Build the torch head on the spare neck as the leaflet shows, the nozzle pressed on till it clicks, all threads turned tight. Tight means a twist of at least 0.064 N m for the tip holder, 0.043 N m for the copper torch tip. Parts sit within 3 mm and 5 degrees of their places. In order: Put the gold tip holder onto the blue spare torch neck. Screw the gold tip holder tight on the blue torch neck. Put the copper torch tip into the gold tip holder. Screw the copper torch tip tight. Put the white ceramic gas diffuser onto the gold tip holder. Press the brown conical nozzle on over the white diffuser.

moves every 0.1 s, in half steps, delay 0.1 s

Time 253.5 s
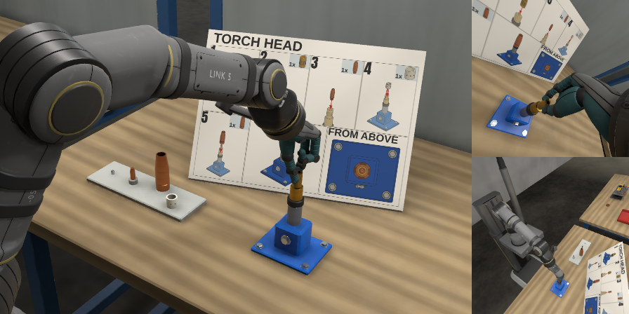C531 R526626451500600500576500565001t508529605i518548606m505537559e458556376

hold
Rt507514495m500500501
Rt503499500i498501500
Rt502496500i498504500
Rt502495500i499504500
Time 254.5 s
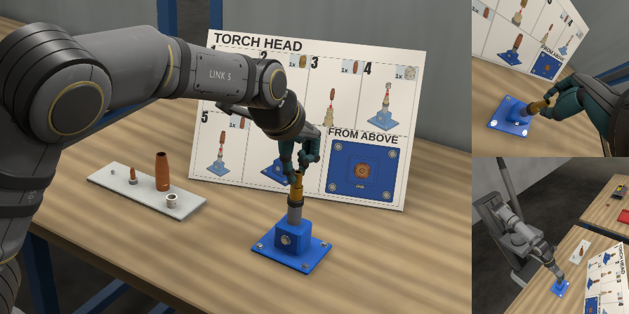C531 R526627451500600500576500565008t508525605i519553607m505537560e458556376

Rt504510499i497490498
Rt510513498i494487496
Rt512509498
Ri496491496
hold
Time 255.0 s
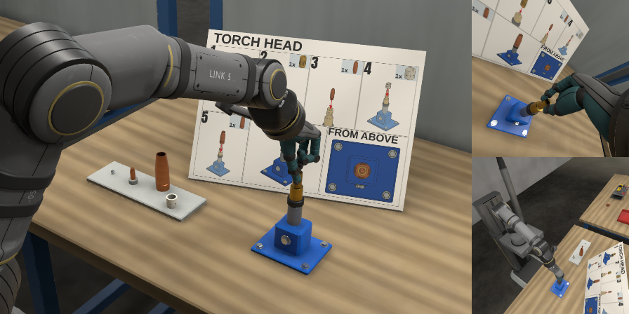C531 R526626451500600500576500565000t505531605i521546606m505537560e458556376

Rt510510497
Rt510511496i497489495
Ri497488495
Rt509513495i497488495
Ri498487495
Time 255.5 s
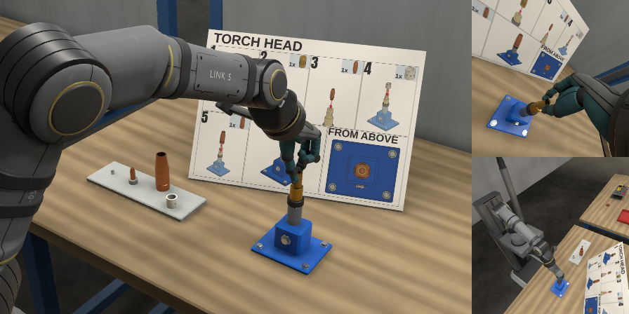C531 R526627451500600500576500565001t509529605i518548606m505537560e458556376

Rt508514495
Rt504500500i498500500
Rt503497500i498503500
Rt503495500i499504500
Rt500496499i500503499
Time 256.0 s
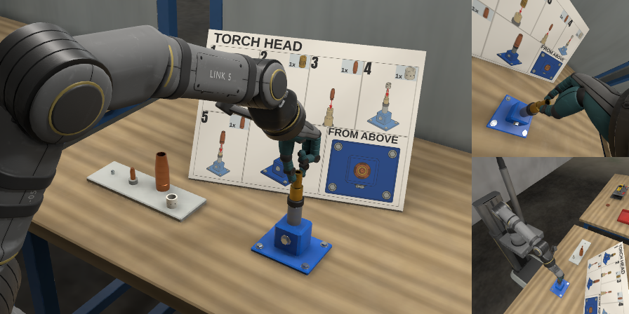C531 R526627451500600500576500565005t513527605i513551607m505537560e458556376

Rt495498500i505501500
Rt490502500i509499500
Rt489505500i510496500
Rt493507499i506494499
Rt501509499i500491498
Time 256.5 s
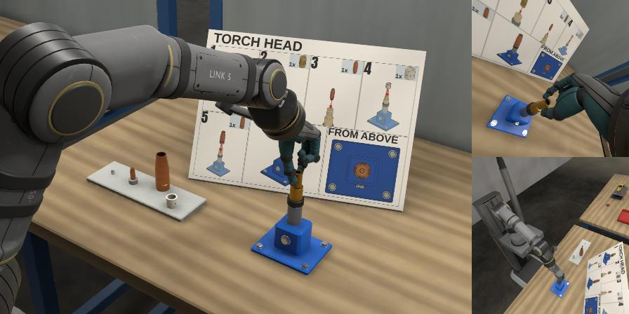C531 R526626451500600500576500565007t505525605i521552606m505537560e458556376

Rt508512498i495488497
Rt510513498i494487496
Rt511508499i496491498
Ri496491497
Rt511509497i497491496
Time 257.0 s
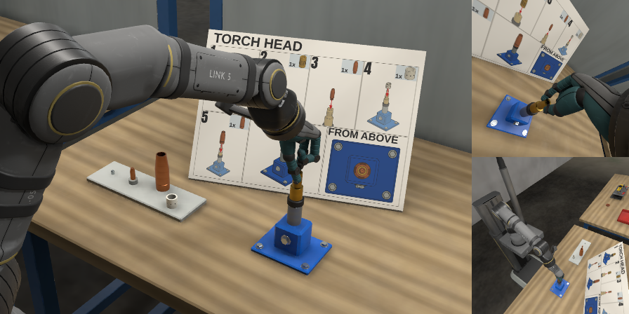C531 R526626451500600500576500565000t505531605i520546606m505537560e458556376

Ri496489495
Rt510511496
Rt509512495
Rt509513495i499487495
Rt508514495
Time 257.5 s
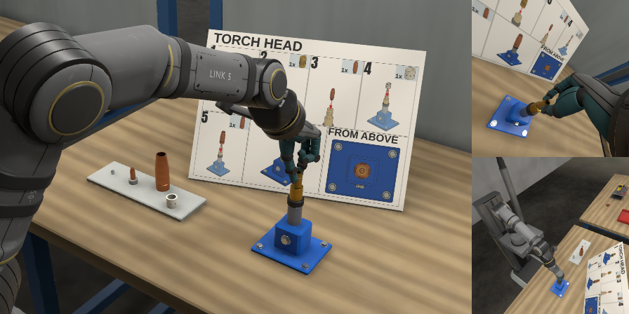C531 R526626451500600500576500565002t509529605i516549606m505537560e458556376

hold
Rt503498500i498502500
Rt503495500i498505500
Rt502495500
Rt497497500i502502500
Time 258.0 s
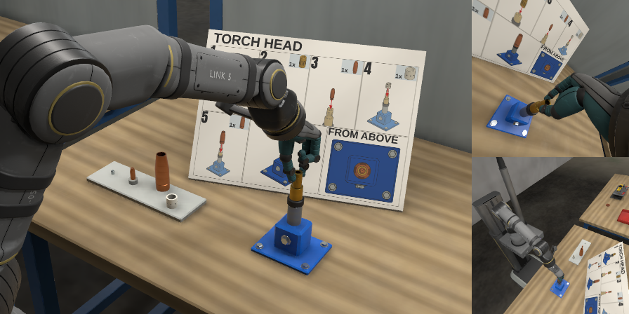C531 R526627451500600500576500565006t513527605i514552607m505537560e458556376

Rt491501500i507499500
Rt488504500i510496500
Rt491506499i508495499
Rt498508499i503493498
Rt506511498i497489497
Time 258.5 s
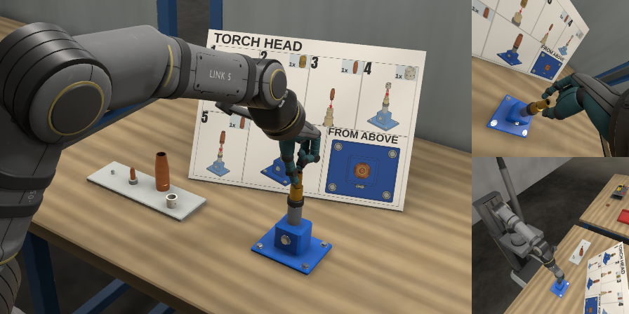C531 R526627451500600500576500565005t503527605i523550606m505537560e458556376

Rt510513498i494487496
Rt511508499i495491497
hold
Rt511509498
Rt510510497i496490496
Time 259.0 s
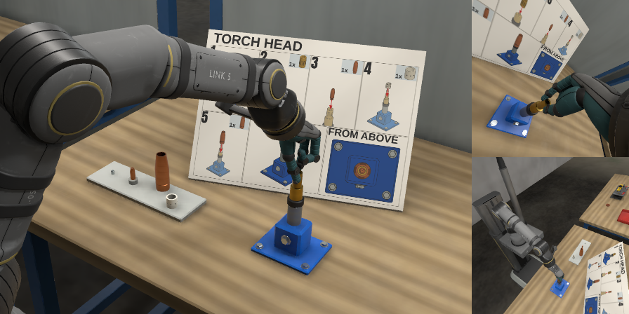C531 R526626451500600500576500565000t506531605i520546606m505537560e458556376

Rt510511496
hold
Rt509513495i498488495
Ri499487495
Rt508514495
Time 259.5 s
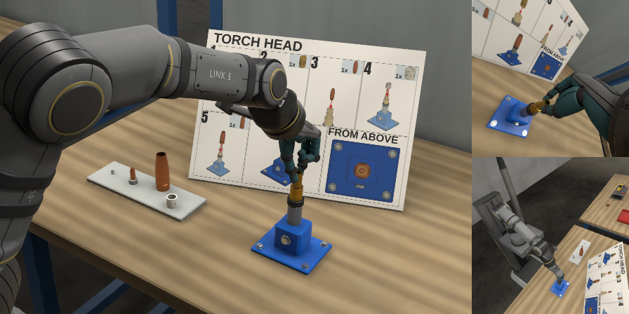C531 R526626451500600500576500565002t510529605i515549606m505537560e458556376

Rt503499500i499500500
Rt502497500i500503500
Rt501495500i499504500
Rt498497499i501503499
Rt494499500i506501500
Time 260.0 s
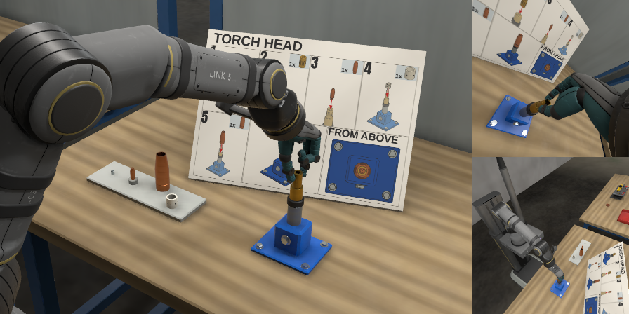C531 R526627451500600500576500565007t514526605i513552606m505537560e458556376

Rt490503500i510498500
Rt489505500i510496500
Rt494506499i505494499
Rt503509499i499491498
Rt509512498i495487497
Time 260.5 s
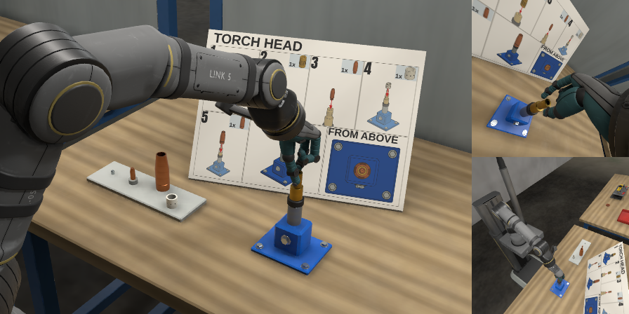C531 R526627451500600500576500565003t502528604i524550606m505537560e458556376

Rt510513498i494487496
Rt511508499i496491497
R502500500t510508498i496491496
Rt511509497
Rt510510496
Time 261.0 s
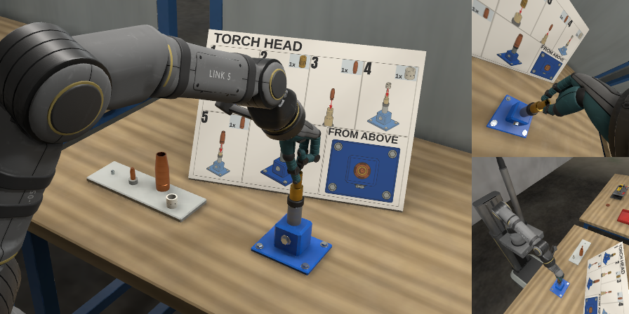C531 R526626451500600500576500565000t506531605i520546606m505537560e458556376

Rt510512496i497489495
Rt510512495i497488495
Rt509513495i497487495
hold
hold
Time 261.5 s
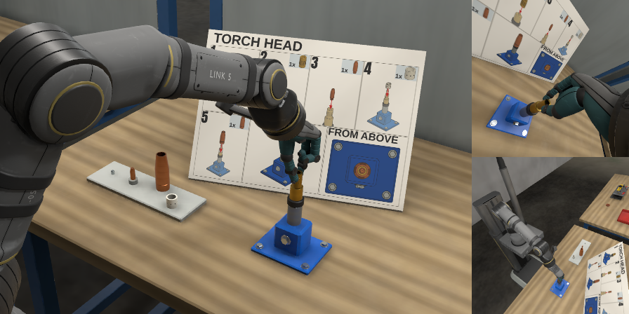C531 R526626451500600500576500565002t510529604i516549606m505537560e458556376

Rt503498500i498502500
Rt503495500i499504500
Rt501495500
Rt496497500i504502500
Rt490501500i508499500
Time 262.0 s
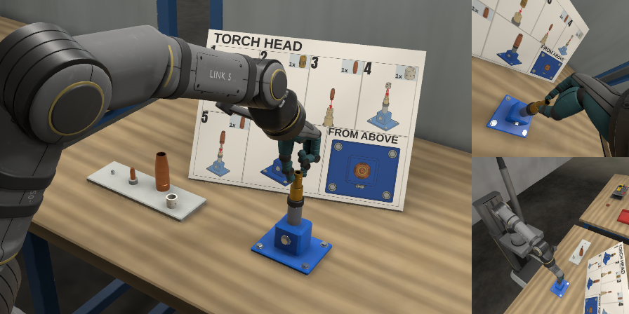C531 R526627451500600500576500565008t514525604i513553606m505537560e458556376

Rt488505500i510497500
Rt492506500i507495500
Rt500508499i502492498
Rt507512499i496488497
Rt510513497i494486495
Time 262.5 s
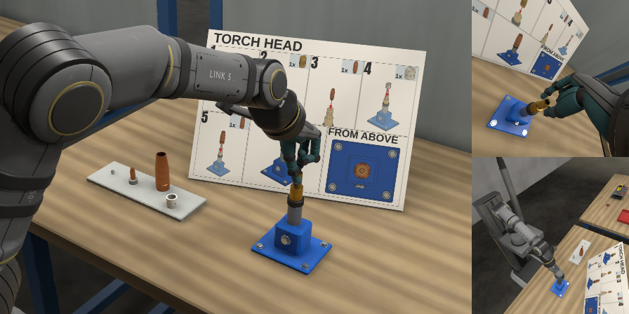C531 R526626451500600500576500565001t503529604i523548606m505537560e458556376

Rt511508499i495491497
hold
Rt511509497
Ri497490496
Rt510511496i497489495
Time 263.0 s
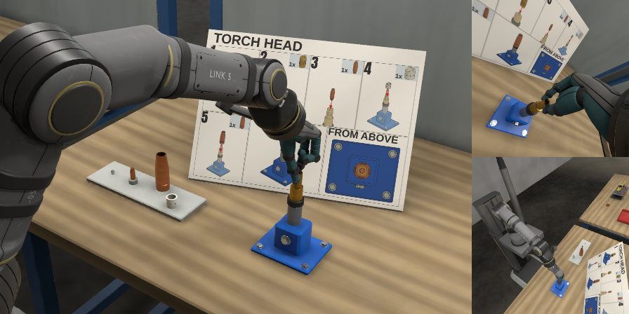C531 R526626451500600500576500565000t507530605i519547606m505537560e458556376

Rt510512495i497488495
Rt509513495
Ri498487495
Ri499486495
Rt504499500i498501500
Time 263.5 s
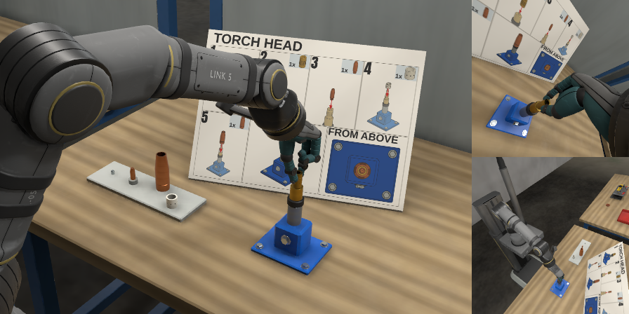C531 R526627451500600500576500565003t511528605i515549606m505537560e458556376

Rt502496500i499504500
Rt501496500i499504500
Rt497497500i502503500
Rt493500500i507500500
Rt489503500i510497500
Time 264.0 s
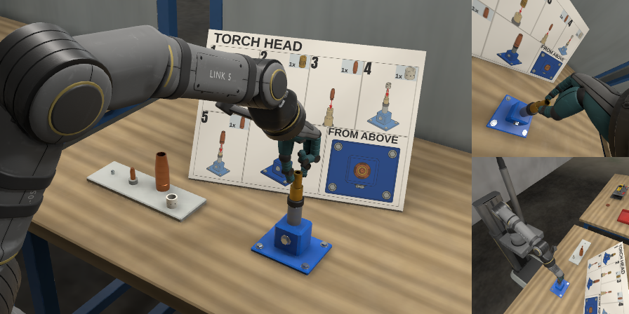C531 R526627451500600500576500565009t513525605i513553606m505537560e458556376

Rt490505500i510495500
Rt496507499i504494499
Rt504510499i498490498
Rt510513498i494486496
Rt512509499i495490497
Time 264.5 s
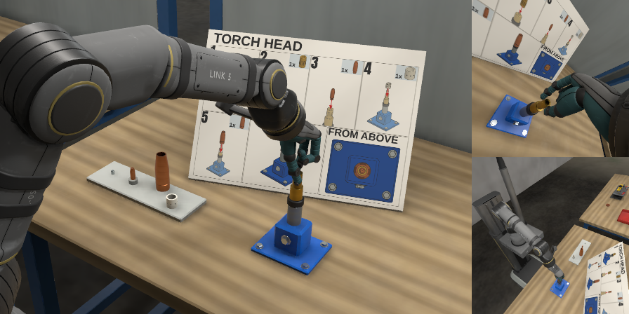C531 R526626451500600500576500565000t503531604i523547606m505537560e458556376

hold
Rt511508498i496491496
Rt510510497
Rt510511496i496489495
Rt510512495i496488495
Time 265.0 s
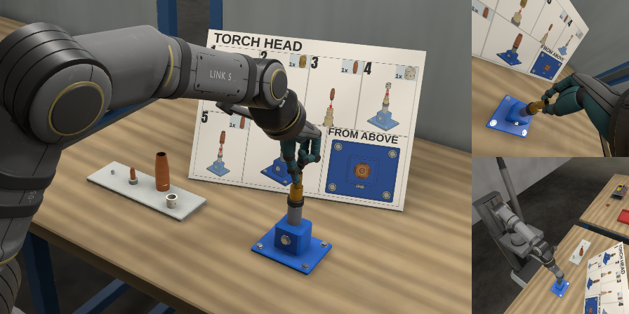C531 R526626451500600500576500565000t507530605i520547606m505537560e458556376

hold
Rt509513495i498487495
hold
Rt504500500i498500500
Rt503497500i498503500
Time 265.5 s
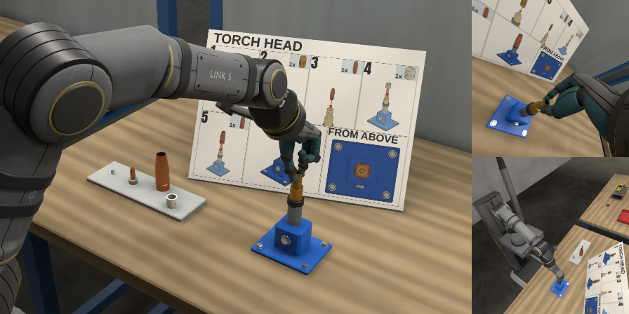C531 R526627451500600500576500565003t511528605i515549606m505537560e458556376

Rt503495500i498504500
Rt500496499i500503499
Rt495498499i505501499
Rt490502500i509499500
Rt488505500i510496500
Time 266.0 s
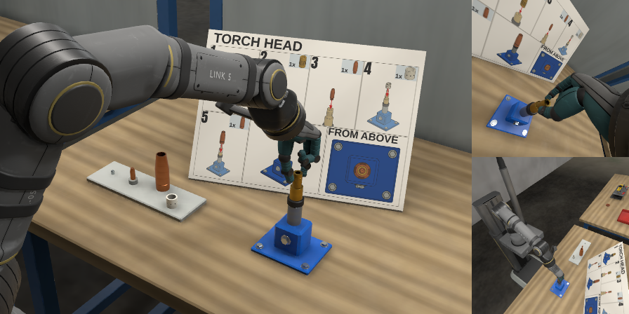C531 R526627451500600500576500565009t513524604i514553606m505537560e458556376

Rt493507500i506495500
Rt501509499i500491498
Rt508512498i495488497
Rt510513498i494486496
Rt511508499i496491497
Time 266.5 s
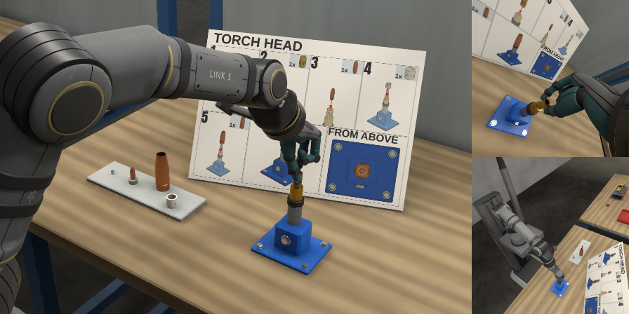C531 R526626451500600500576500565000t504531604i522546605m505537560e458556376

hold
Rt511509497i497491496
Ri496490495
Rt510511496i496489495
Rt510512495
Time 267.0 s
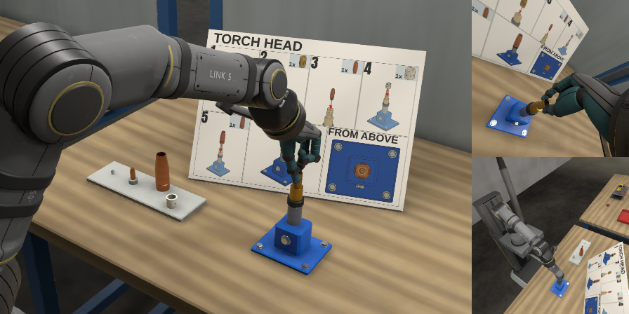C531 R526626451500600500576500565000t507530605i519547606m505537560e458556376

Ri498488495
hold
hold
Rt507498500i498502500
Rt507495500i498505500
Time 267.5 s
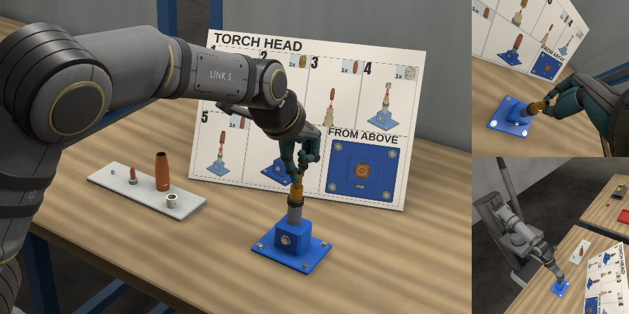C531 R526627451500600500576500565002t507529604i515549606m505537560e458556376

Rt506495500i498505500
Rt499497500i503503500
Rt492500500i507500500
Rt489504500i510496500
Rt491506500i508494500
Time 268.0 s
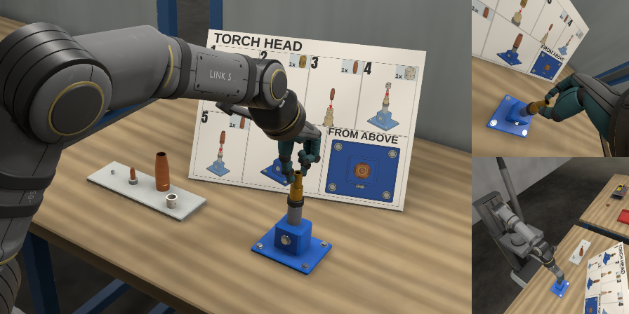C531 R526627451500600500576500565009t511524604i516554606m505537560e458556376

Rt498508500i503493499
Rt505511499i497489497
Rt510513498i494486496
Rt511508499i495490497
Rt511508498
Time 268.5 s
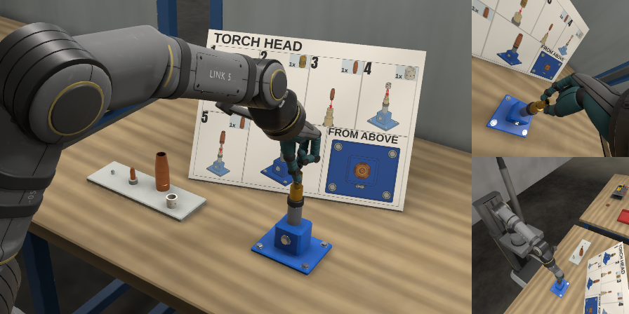C531 R526626451500600500576500565000t505531604i522545606m505537560e458556376

hold
Rt509510497i496491496
Rt509511496i496490495
Rt509512495
Rt510513495
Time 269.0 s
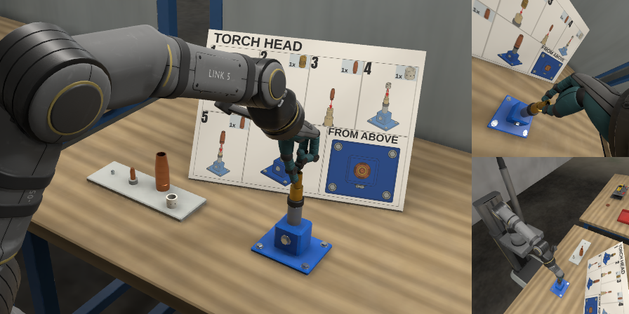C531 R525626451500600500576500565000t507529605i518546606m505537560e458556376

Ri499489496
Rt510514495i499489496
Rt506512496i499490496
Rt501504498i498498498
Rt499494501i498507501
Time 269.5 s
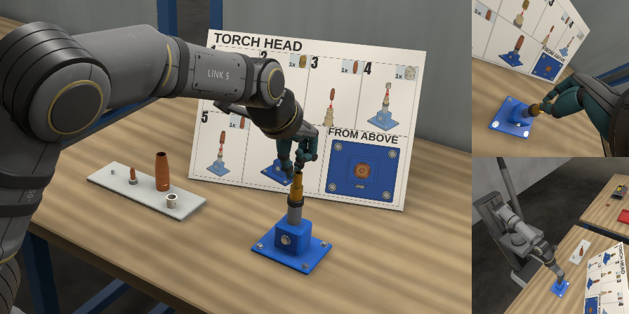C531 R525627452500600500576500565000t515531604i515546606m505537560e458556376

Rt498490501i498509501
hold
Rt497495500
hold
hold
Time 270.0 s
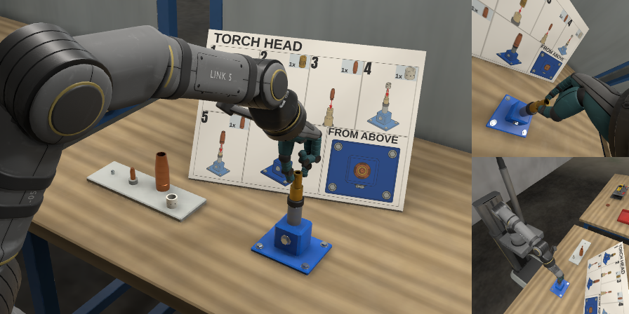C531 R526626451500600500576500565009t515524604i513554606m505537560e458556375

Rt500501500
Rt499500500i500501499m500500502
hold
R500498500t499499501i500502500
R498480500t500498501i500503500
R493456505m500499501
R469442520t500499500
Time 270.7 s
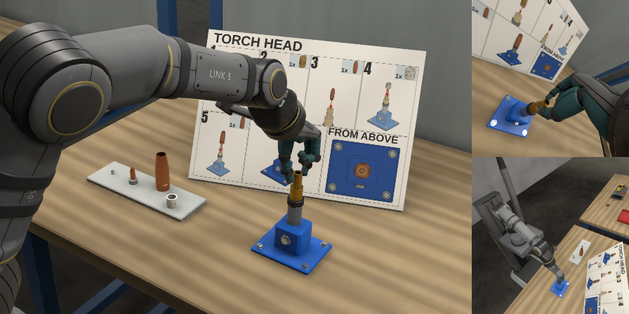C531 R526626451500600500576500565011t513523605i513555605m505538561e458556375

R440442538500498500500
R409460556500494500500
R393480566498490500500
R386500571498488500500
R384512574500488500500
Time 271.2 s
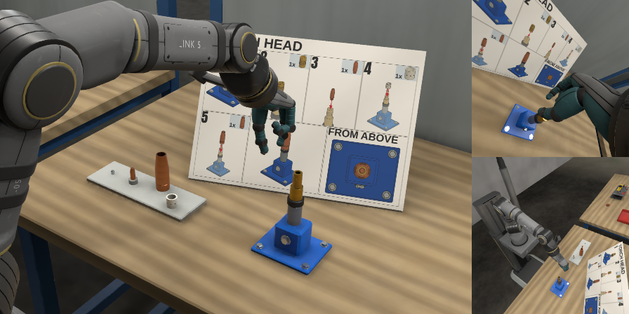C531 R514616459500600500575500567013t513522605i513557605m505537562e451553377

R384520574500488500500
R382524572500488502500
R384528572500486502500
R384528572500486502500
R384530574502486500500e506512540
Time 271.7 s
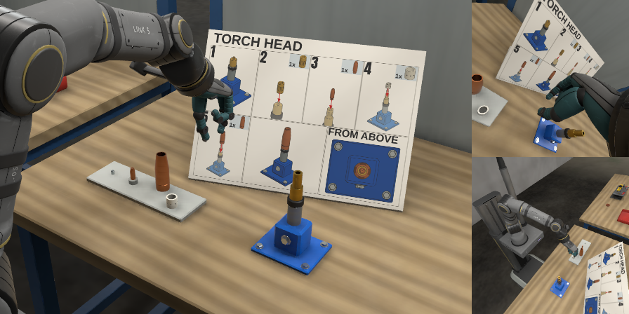C531 R490620474500600499569500573013t513522605i513557605m505537562e447553382

R384532572500488500500
R386538571502488500500
R389544569500488500500
R395558565500488500500
R404572560500488502500
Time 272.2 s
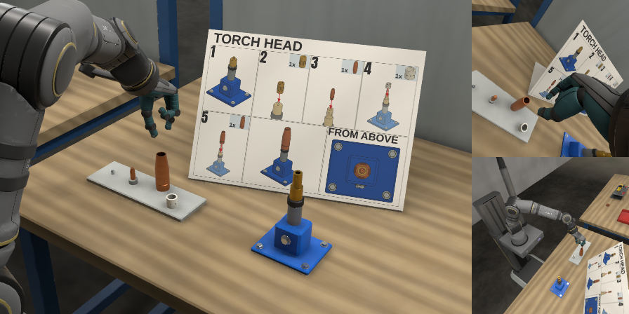C531 R466627489500600499562500579013t513522605i513557605m505537562e448556392

R429586544
R454592527
R480584512502498500500
R493568503
R498542498
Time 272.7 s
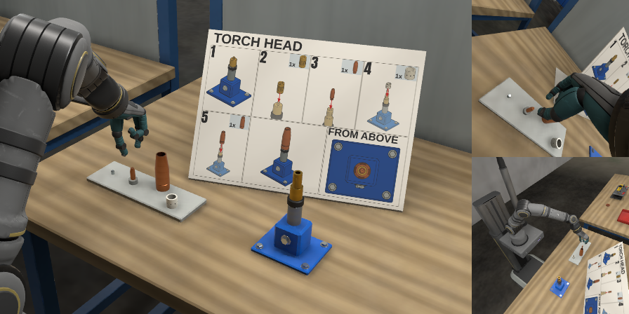C531 R452644498500600499558501582013t513522605i513557605m505537562e447563404

R502522498
hold
hold
R502498500
hold
hold
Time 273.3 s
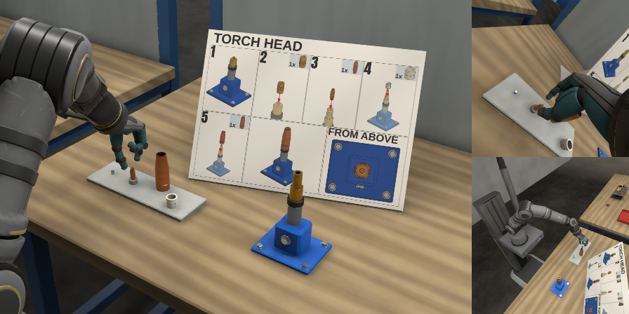C531 R452650498500600500557500582013t513522605i513557605m505537562e447565406

hold
R502498500
hold
R504498499
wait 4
R502500498
R501502496
R501506496
R502508498
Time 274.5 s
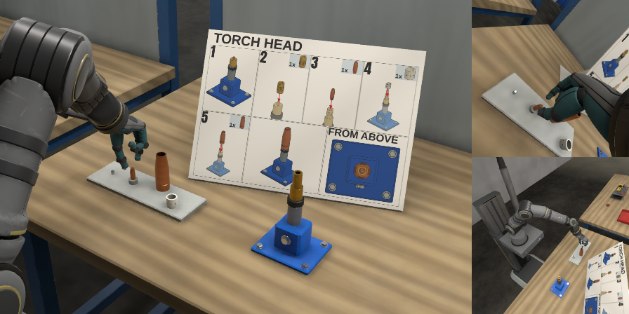C531 R452650498500600500558500582013t513522605i513557605m505537562e447565406

R502512498e507506503
R502512500
R502514500
R500512500
R500514500
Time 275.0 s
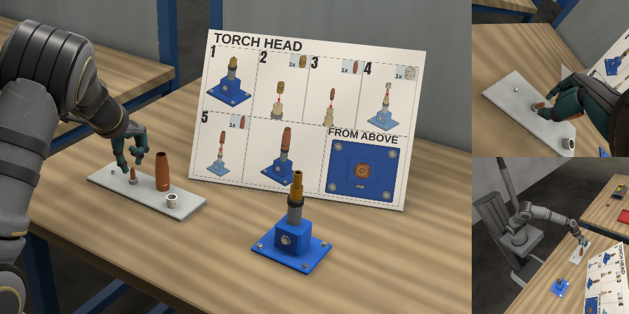C531 R452652497500600500558500582013t513522605i513557605m505537562e448565407

R500512498
R502512498
R502512500
R502512500
R500512500
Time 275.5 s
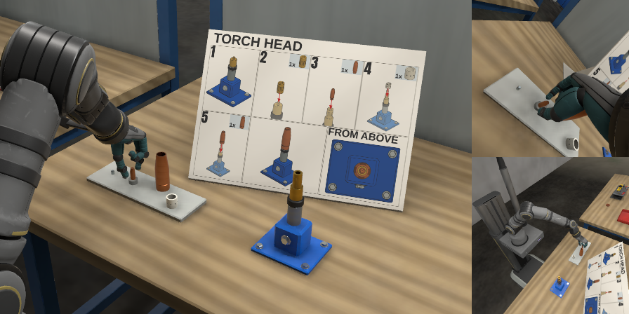C531 R452655497500600500557500582013t513522605i513557605m505537562e448566408

R500510500
hold
R502502500
hold
hold
